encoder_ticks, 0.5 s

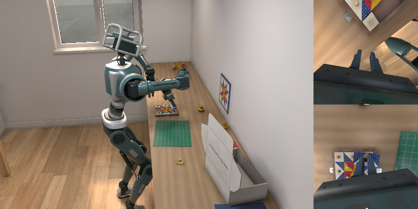R joints 94 14 -110 115 -118 78 111, 402 -12 77, 40 -2 -92, -6 -100 0, 10. L joints 109 57 -126 140 -99 69 11, 287 207 86, 0 0 -100, -94 -35 0, 25. Torso joints 399. Base. Camera -320 -1814 1026, 28 86 -44, 95 -32 -3
3118,2212,791,3362,704,2936,3312,10,3289,2699,613,3641,926,2838,2176,25,399,0,0,2048

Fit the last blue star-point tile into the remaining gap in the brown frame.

3083,2020,804,3395,687,3016,3450,0,3289,2700,613,3641,927,2838,2176,25,399,0,0,2048
